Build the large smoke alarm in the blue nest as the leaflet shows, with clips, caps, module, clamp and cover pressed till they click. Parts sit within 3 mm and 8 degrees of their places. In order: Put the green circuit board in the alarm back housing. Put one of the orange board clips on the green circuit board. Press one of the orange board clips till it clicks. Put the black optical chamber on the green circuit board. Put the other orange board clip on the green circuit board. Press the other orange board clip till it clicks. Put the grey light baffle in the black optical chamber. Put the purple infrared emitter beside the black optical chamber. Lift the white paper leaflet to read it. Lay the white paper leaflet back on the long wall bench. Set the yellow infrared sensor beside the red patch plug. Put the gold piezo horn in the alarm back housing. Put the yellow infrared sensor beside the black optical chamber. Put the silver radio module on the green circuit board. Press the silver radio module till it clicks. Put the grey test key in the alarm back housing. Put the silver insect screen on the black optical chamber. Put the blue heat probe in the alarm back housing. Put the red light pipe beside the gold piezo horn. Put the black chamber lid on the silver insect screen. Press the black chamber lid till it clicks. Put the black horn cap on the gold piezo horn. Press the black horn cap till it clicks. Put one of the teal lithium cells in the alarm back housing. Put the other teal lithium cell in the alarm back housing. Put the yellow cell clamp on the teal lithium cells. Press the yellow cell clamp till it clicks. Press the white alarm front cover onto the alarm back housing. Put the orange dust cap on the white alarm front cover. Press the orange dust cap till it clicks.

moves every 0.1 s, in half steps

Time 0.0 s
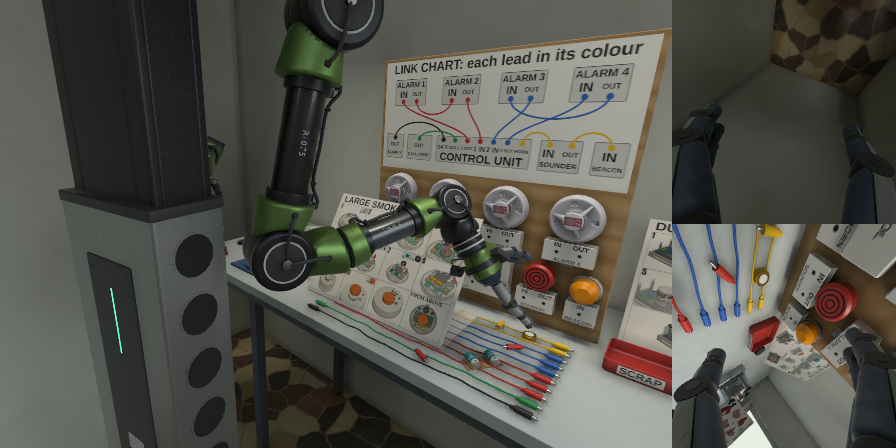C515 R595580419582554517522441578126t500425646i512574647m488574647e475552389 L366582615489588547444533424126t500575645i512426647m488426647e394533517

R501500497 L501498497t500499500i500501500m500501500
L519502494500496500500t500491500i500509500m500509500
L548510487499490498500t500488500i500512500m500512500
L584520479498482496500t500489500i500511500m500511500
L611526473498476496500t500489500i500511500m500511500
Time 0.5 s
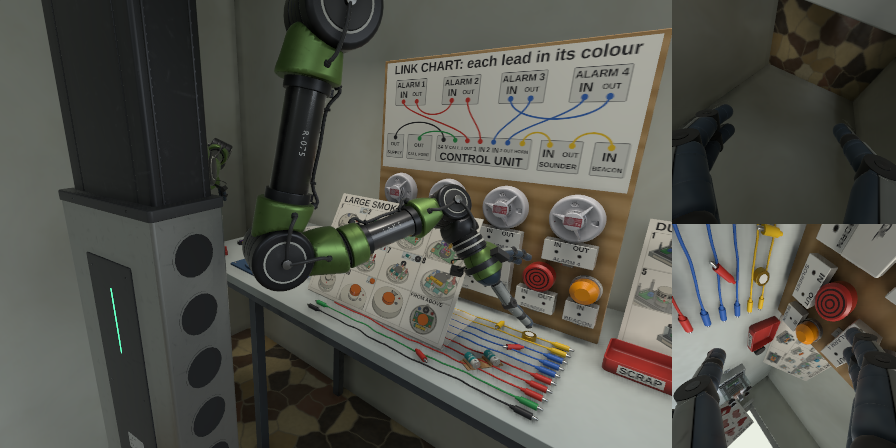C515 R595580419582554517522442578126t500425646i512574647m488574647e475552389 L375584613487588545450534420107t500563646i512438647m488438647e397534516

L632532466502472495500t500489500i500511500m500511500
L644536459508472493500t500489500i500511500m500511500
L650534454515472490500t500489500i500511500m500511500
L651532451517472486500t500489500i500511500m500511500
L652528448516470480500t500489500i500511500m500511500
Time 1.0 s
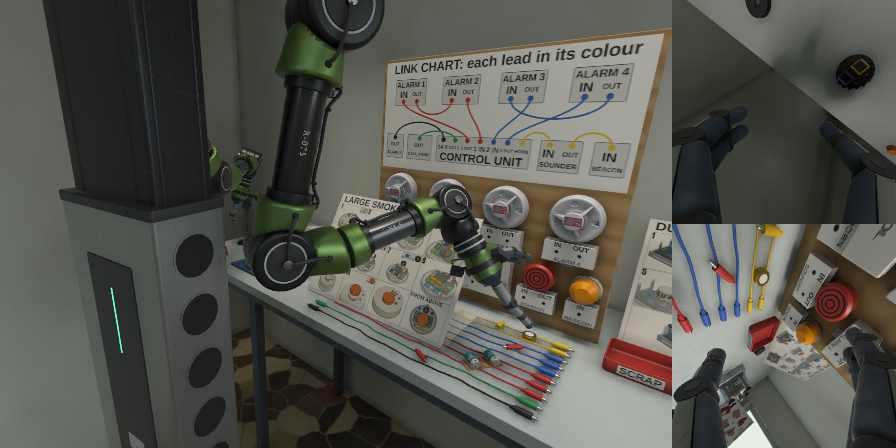C515 R595580419582554517522442578126t500425646i512574647m488574647e475552389 L407592604482585549471543414075t500547646i512455647m488455647e409540508

L651526447514466476500t500489500i500511500m500511500
L651520442510464472500t500489500i500512500m500512500
L652516439504460470500t500488500i500512500m500512500
L650510436498458471500t500488500i500512500m500512500
L649506434491456471500t500488500i500512500m500512500
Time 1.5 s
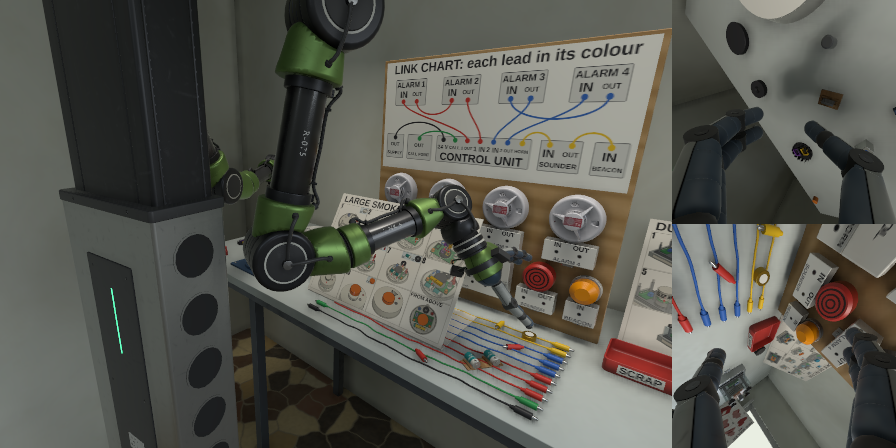C515 R596580419582554517522442578126t500425646i512574647m488574647e475552389 L441596592484586548506550413041t500530646i512471647m488471647e418544499

L648502432484456475500t500489497i500509498m500509498
L647498431477458479500t500496500i500504500m500504500
L647496431469460485500t500490497i500508498m500508498
L648496432461462492500t500481493i500515496m500515496
L649496434466460492500t500495499i500504499m500504499
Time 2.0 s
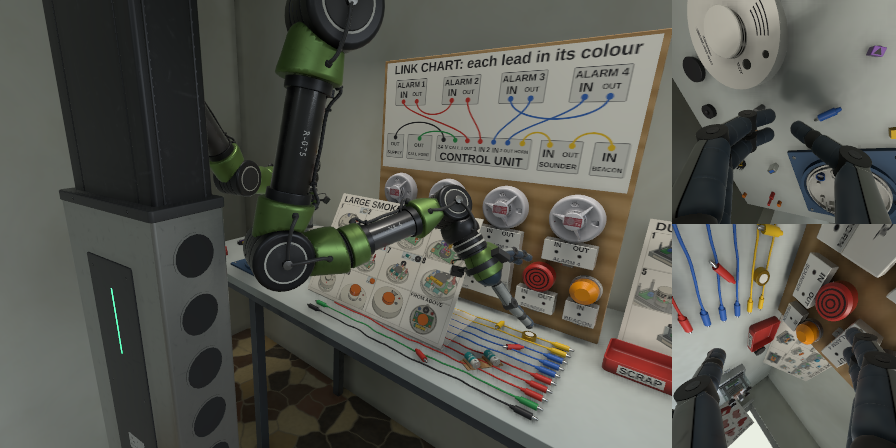C515 R596580419582554517522442578126t500425646i512574647m488574647e475552389 L473597577482595524539529413009t500512641i512486644m488486644e430539503

L650496436476456486500t500507503i500496502m500496502
L649500439488450482500t500513505i500491503m500491503
L650504440493444479500
L645512441495444478500
L636522441496448480500
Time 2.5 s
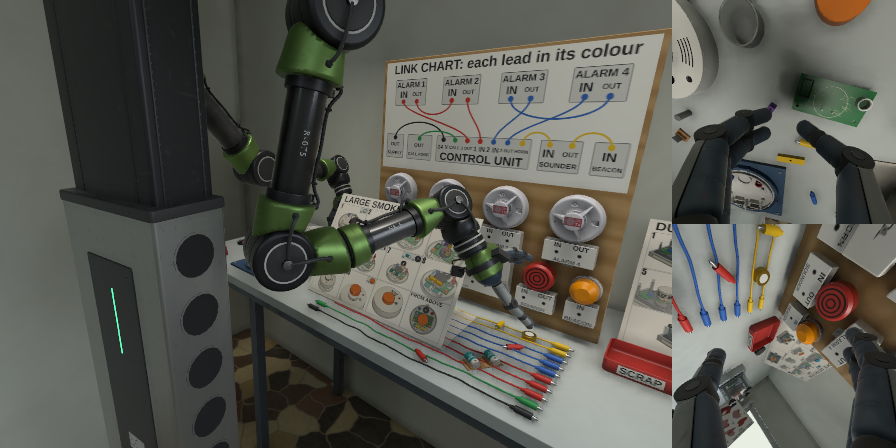C515 R596580419582554517522441578126t500425646i512574647m488574647e475552389 L506598563488599509573515433027t500523646i512478647m488478647e443532505

L621526442495458482500
L603528446495466487500
L572522460495478491500
L537512480
hold
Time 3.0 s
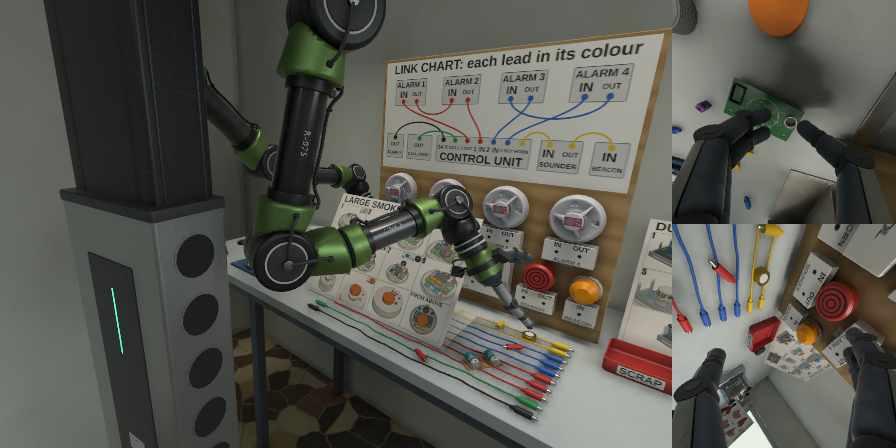C515 R596581419582554517522441578126t500425646i512574647m488574647e475552389 L524603554493600503585508448028t500523646i512478647m488478647e451528503

L500498500501498497500
hold
hold
hold
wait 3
L496496497
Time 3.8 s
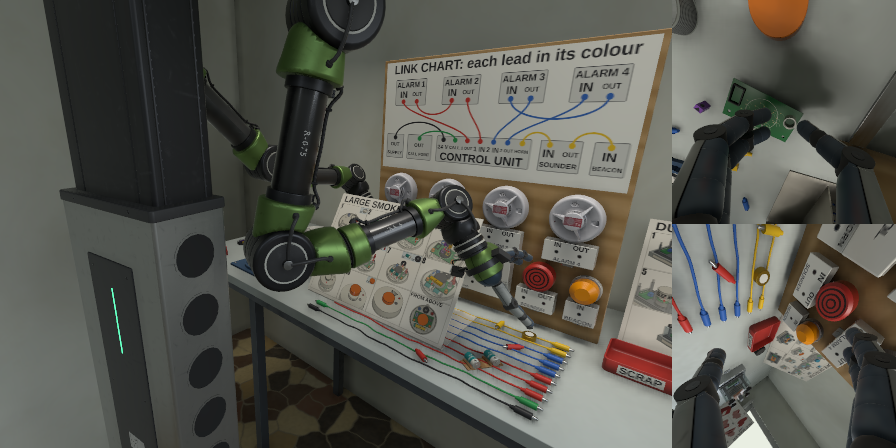C515 R596581419582554517522441578126t500425646i512574647m488574647e475552389 L524603554494600504586507449028t500523646i512478647m488478647e451528502

hold
hold
hold
L496512497500502500500t500499500i500501500m500501500
L496524497500504500500t500493498i500505499m500505499
L496532497t500497500i500503500m500503500
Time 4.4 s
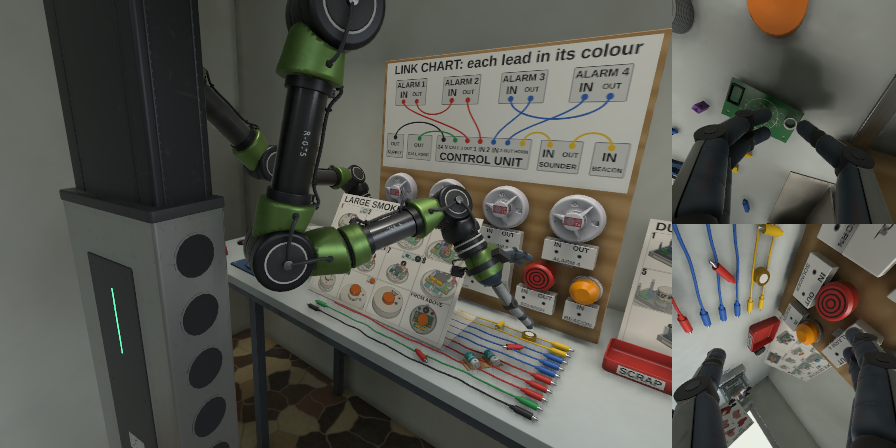C515 R596580419582554517522441578126t500425646i512574647m488574647e475552389 L524605553494600504585507448025t500522645i512479647m488479647e451528503

L496532497t500491497i500507498m500507498
L496530497t500501500i500500501m500500501
L496526497i500499500m500499500
Lt500504502
L497508499t500504502
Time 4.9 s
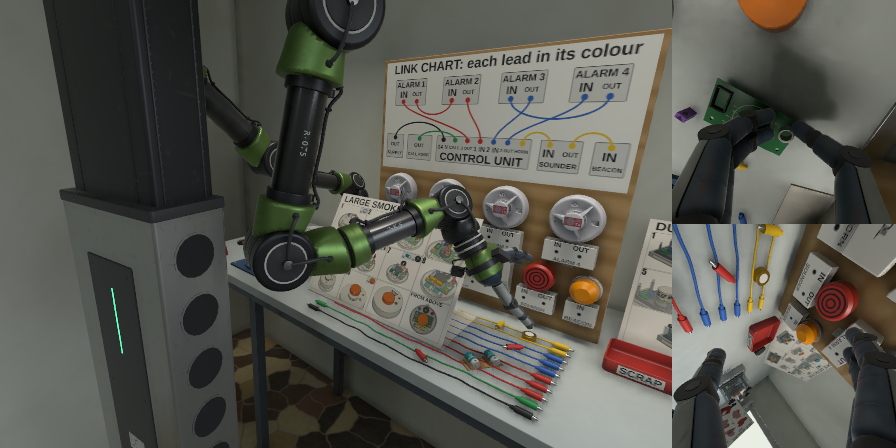C515 R596580419582554517522441578126t500425646i512574647m488574647e475552389 L524611553494600504585507447018t500517644i512482646m488482646e453526504

hold
Lt500505502
Li500498501m500498501
L496506497t500506502
L496494497t500506502
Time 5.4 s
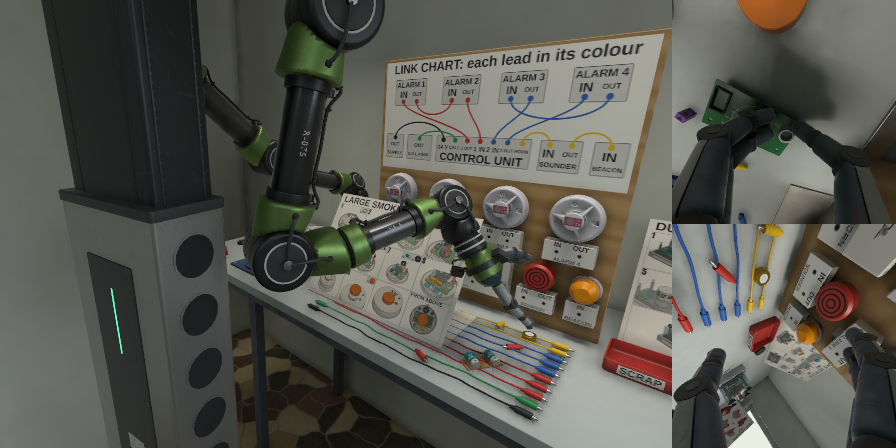C515 R596581419582554517522441578126t500425646i512574647m488574647e475552389 L524610554494600504585507447019t500518645i512482646m488482646e453525505

L496480497t500506502
L496462497i500498501m500498501
L496450497t500500499i500500501m500500501
L495460496t500498499i500501500m500501500
Lt500497499
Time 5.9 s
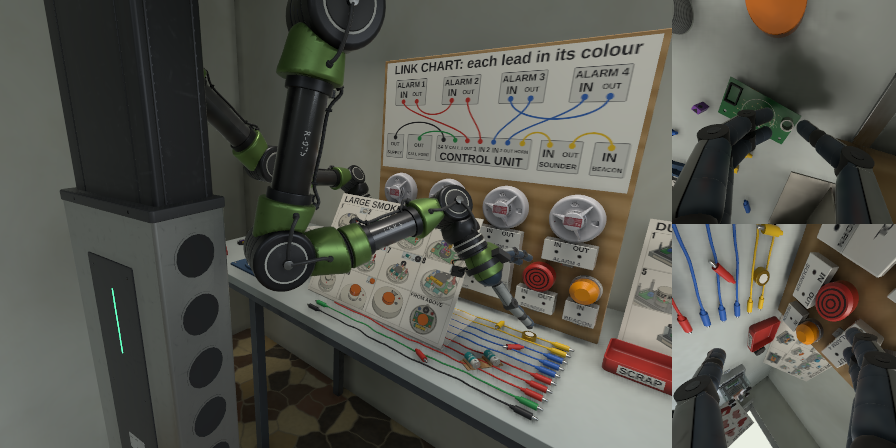C515 R596580419582554517522441578126t500425646i512574647m488574647e475552389 L524604553494600504585507447025t500522646i512480647m488480647e450529502

hold
hold
hold
L497484495495496498500t500503500i500497500m500497500
L496472489488490495500
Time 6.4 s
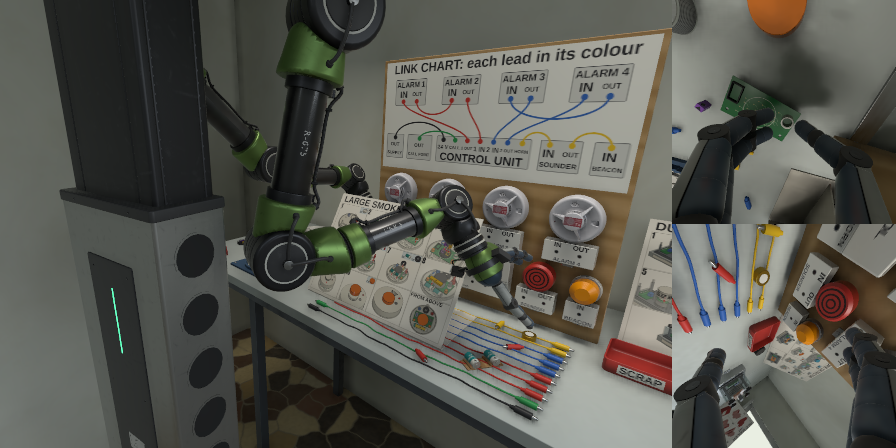C515 R596581419582554517522442578126t500425646i512574647m488574647e475552389 L524603553494600503585507448023t500521646i512481647m488481647e450529502

L495482482484484493500t500502500
L495502482484484493500
L495510487488488495500
hold
hold
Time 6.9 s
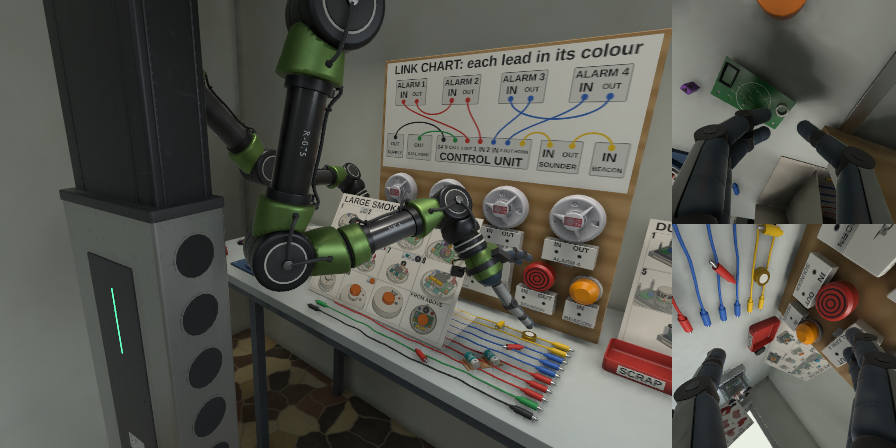C515 R596580419582554517522441578126t500425646i512574647m488574647e475552389 L523602550498600493590498456028t500523646i512478647m488478647e448531502

hold
hold
hold
L499512498i500501500m500501500
L500524500t500493498i500506498m500506498
L500534500t500497500i500503500m500503500
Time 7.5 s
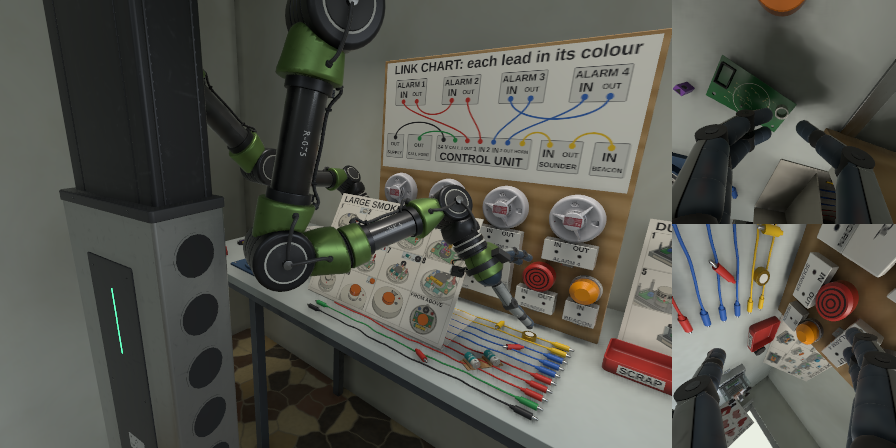C515 R596580419582554517522441578126t500425646i512574647m488574647e475552389 L523604550498600493590498456022t500520645i512481646m488481646e448530502

L498534501t500491497i500507498m500507498
L498532501t500501501i500499501m500499501
L497526499
Lm500498501
L497506499i500499500m500499500
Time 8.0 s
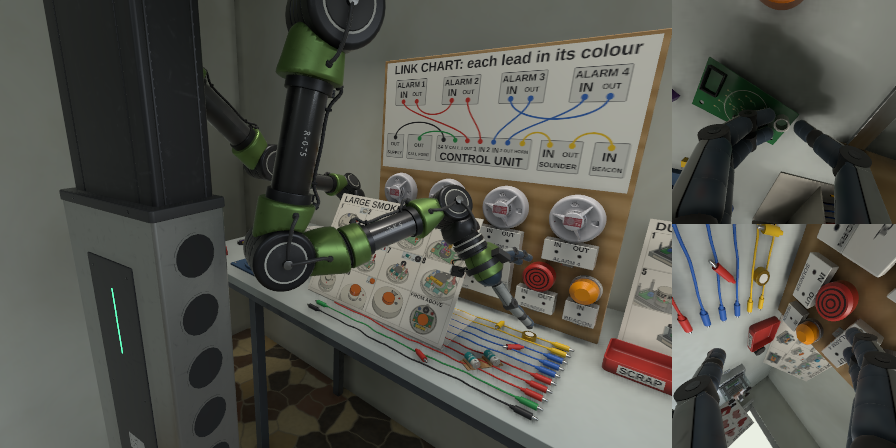C515 R596580419582554517522441578126t500425646i512574647m488574647e475552389 L523610550498600493590498456021t500520645i512482646m488481647e450528504

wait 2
Li500498501
Lt500496500i500502501m500504500
L498502496t500495500i500503501m500505500
L498504496t500495500i500503501
Lt500495500i500503501m500505500
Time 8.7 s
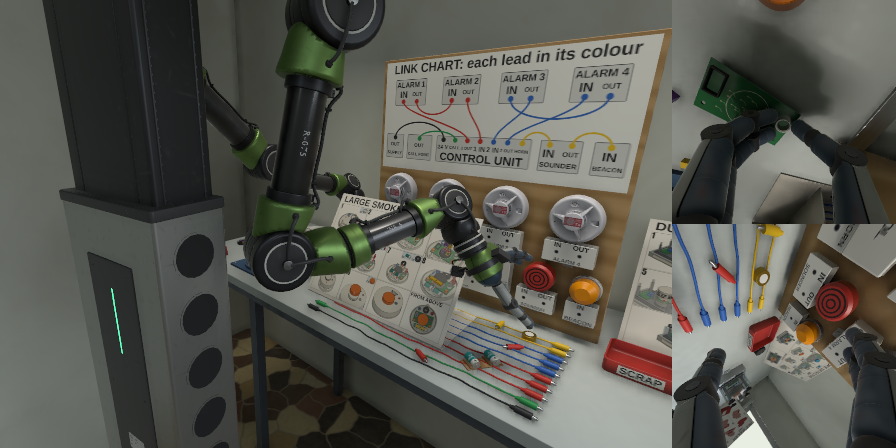C515 R596580419582554517522441578126t500425646i512574647m488574647e475552389 L524610550499600493590498456014t500516646i512485646m488485647e450528504

L497504495t500500499i500503501m500505500
Lt500501500i500503501m500505500
Li500504501m500505500
Li500499501m500505500
Lt500498499i500499500m500501499
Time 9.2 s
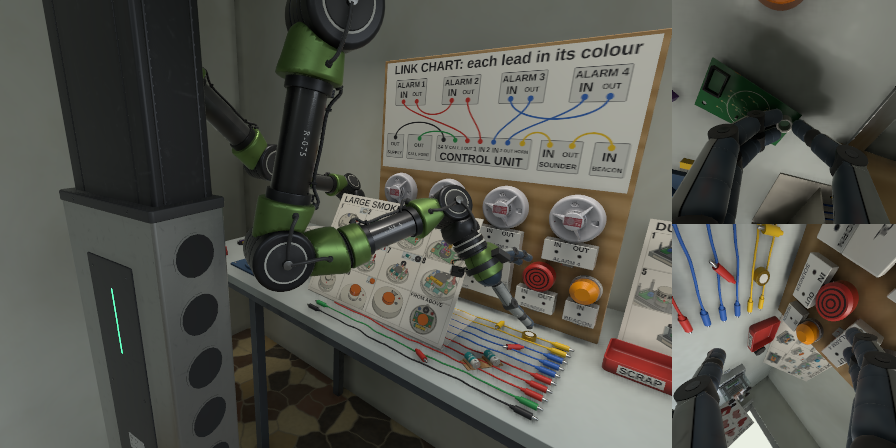C515 R596580419582554517522441578126t500425646i512574647m488574647e475552389 L524610550499600494590498456010t500517646i512490646m488491647e450528504

L496498497t500492497i500501499m500503498
L496492497t500488495i500505498m500506497
L496482497t500486494i500508497m500509496
L497470499t500488495
L496460497i500509497
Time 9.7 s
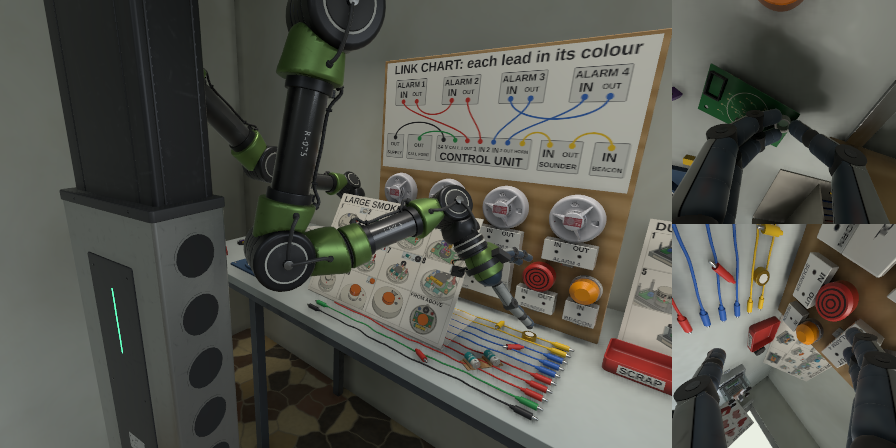C515 R596581419582554517522442578126t500425646i512574647m488574647e475552389 L524608550499600493590498456006t500514644i512489646m488491646e449529503

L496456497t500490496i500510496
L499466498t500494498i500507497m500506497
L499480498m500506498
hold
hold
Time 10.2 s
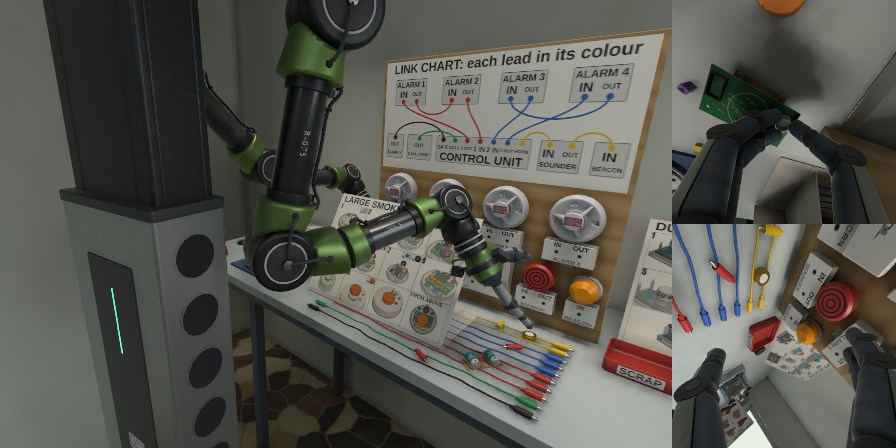C515 R596580419582554517522441578126t500425646i512574647m488574647e475552389 L523602550499600493590498456007t500514645i512489646m488491646e448531502

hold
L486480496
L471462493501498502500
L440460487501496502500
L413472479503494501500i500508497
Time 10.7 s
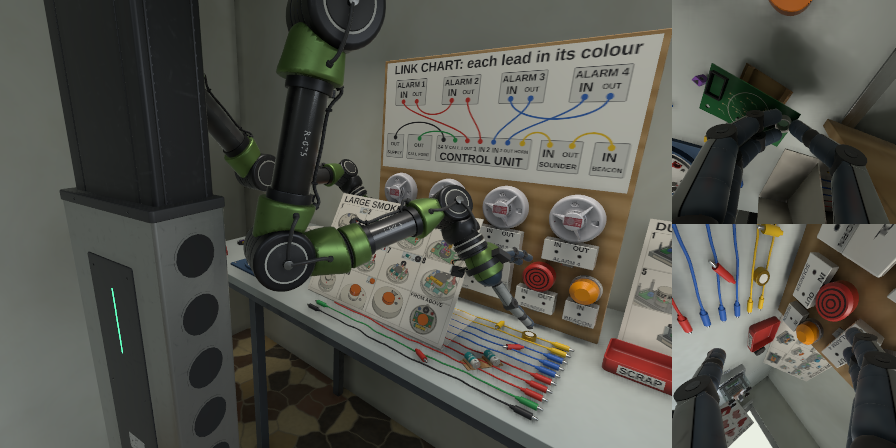C515 R596581419582554517522441578126t500425646i512574647m488574647e475552389 L519597549498600494590499457007t500514645i512489646m488491646e444535499

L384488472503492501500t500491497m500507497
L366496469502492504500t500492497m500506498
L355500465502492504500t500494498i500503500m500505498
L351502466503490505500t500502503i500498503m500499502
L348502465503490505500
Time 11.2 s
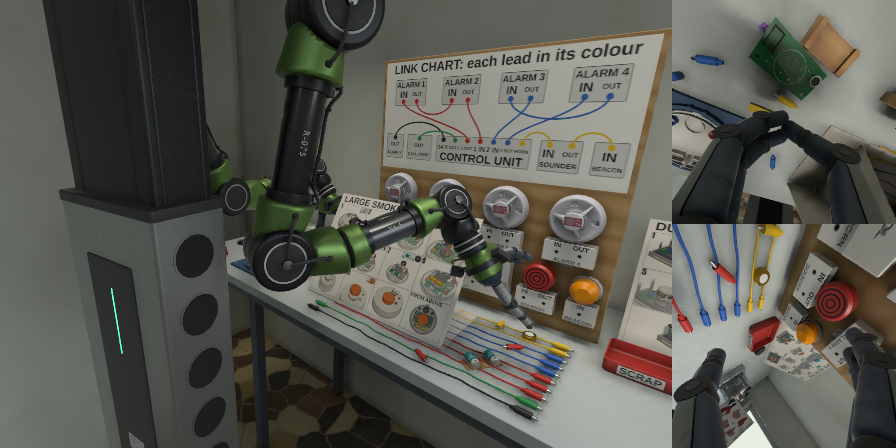C515 R596580419582554517522441578126t500425646i512574647m488574647e475552389 L491596542497600496593501462000t500506642i512496644m488497644e424549483

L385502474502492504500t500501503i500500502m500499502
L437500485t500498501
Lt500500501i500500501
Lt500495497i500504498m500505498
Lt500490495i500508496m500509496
